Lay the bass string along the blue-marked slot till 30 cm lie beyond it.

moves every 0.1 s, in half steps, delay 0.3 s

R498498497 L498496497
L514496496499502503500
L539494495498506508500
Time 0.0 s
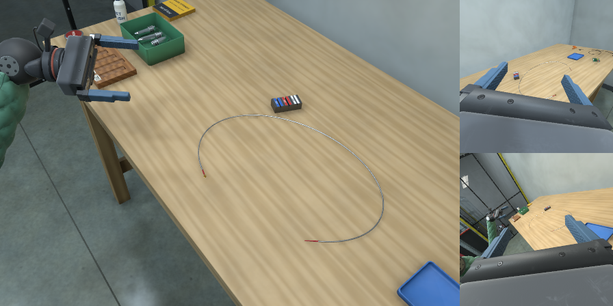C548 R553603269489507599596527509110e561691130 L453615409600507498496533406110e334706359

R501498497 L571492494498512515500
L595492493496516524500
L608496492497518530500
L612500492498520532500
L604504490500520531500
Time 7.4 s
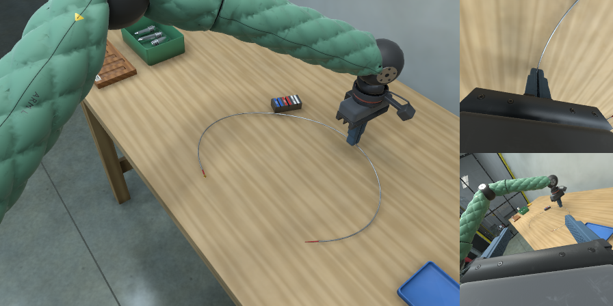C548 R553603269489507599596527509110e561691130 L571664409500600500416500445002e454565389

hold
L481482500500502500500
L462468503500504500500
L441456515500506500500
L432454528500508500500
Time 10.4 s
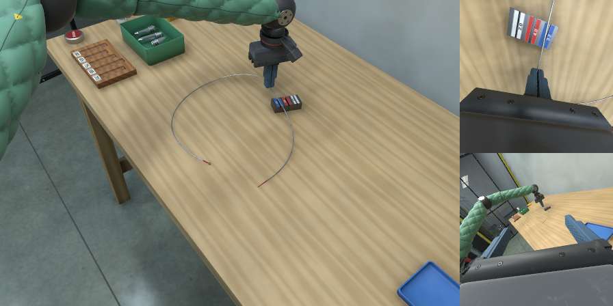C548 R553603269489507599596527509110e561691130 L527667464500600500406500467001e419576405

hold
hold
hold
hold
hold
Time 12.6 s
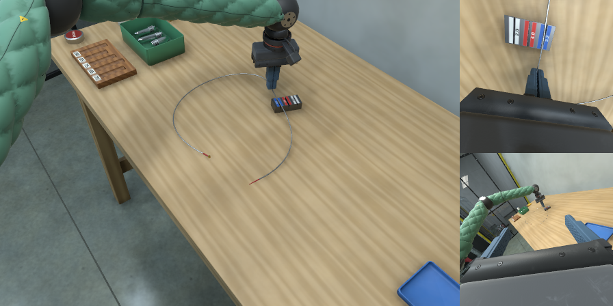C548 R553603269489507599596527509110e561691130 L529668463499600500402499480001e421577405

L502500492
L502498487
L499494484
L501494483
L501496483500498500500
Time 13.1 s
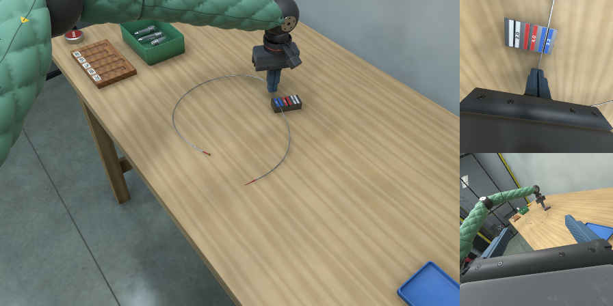C548 R553603269489507599596527509110e561691130 L529670462500600500402500480001e421578405

L502496485
L501496486
L501496486
L500496488
hold
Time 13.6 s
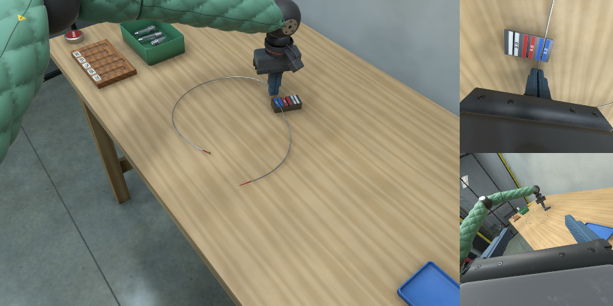C548 R553603269489507599596527509110e561691130 L530670459500600500402500479001e420577405

hold
hold
hold
hold
hold
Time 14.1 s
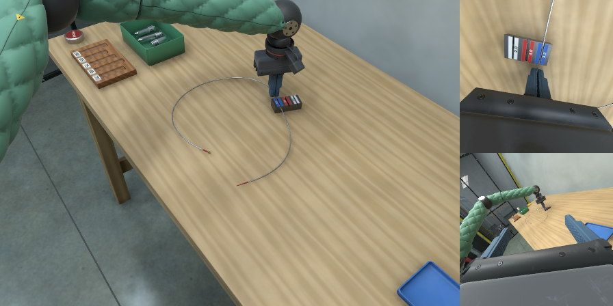C548 R553603269489507599596527509110e561691130 L530670458500600500402500479001e420576405

hold
hold
hold
hold
L499496498500500500521
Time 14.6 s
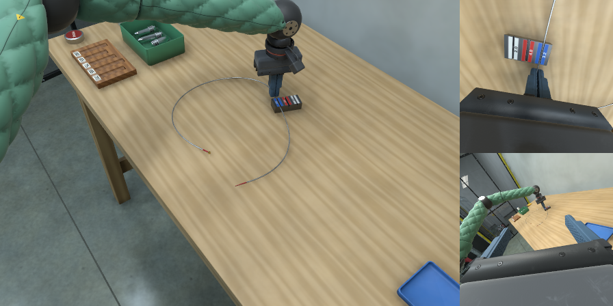C548 R553603269489507599596527509110e561691130 L530670458500600500402500479001e420576405

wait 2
L498496497
L498492497
L499480498501500497500
L497468499501500490504
L496460500504500479500
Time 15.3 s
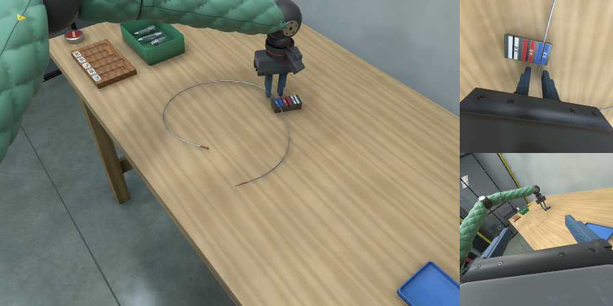C548 R553603269489507599596527509110e561691130 L530670458500600500402500479022e420576405

L491456501504500472516
L493454500503500467500
L493458497505500466517
L493460497505500466500
L492460495505500466519
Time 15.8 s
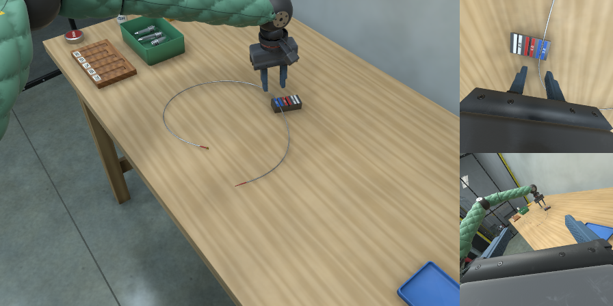C548 R553603269489507599596527509110e561691130 L529663458512599502403512479043e410575406

L491460496504500465500
L490460495502500466518
L487456494502500466500
L489454493505500466513
L488456491504500469500
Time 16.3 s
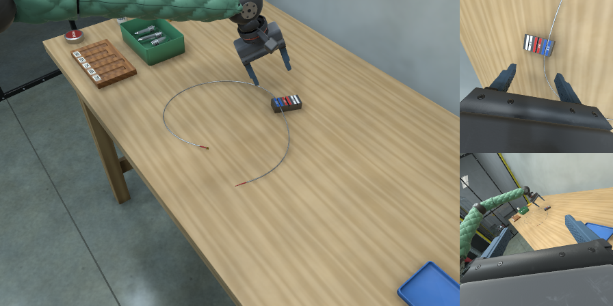C548 R553603269489507599596527509110e561691130 L528654458541591506411541480079e389581408

L488460491503500475500
L491474494
hold
L500496496500500500500
hold
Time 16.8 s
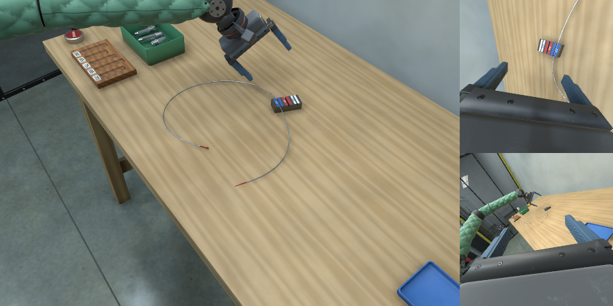C548 R553603269489507599596527509110e561691130 L525644457564576509426565482110e371591408

hold
hold
L498496497
hold
hold
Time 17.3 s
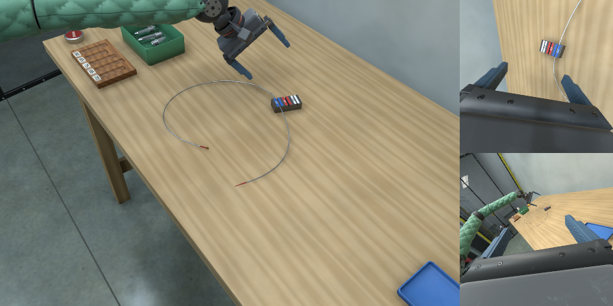C548 R553603269489507599596527509110e561691130 L525643457566575509427566482110e369591407

hold
hold
hold
hold
hold
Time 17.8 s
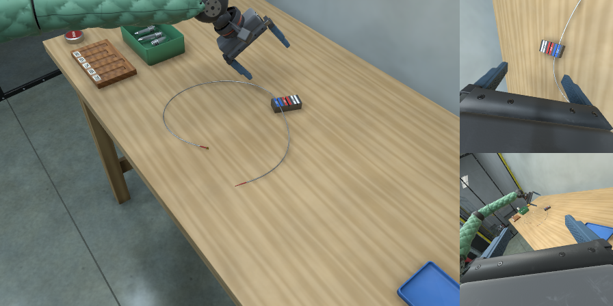C548 R553603269489507599596527509110e561691130 L524643456566575509427566482110e369591407

hold
hold
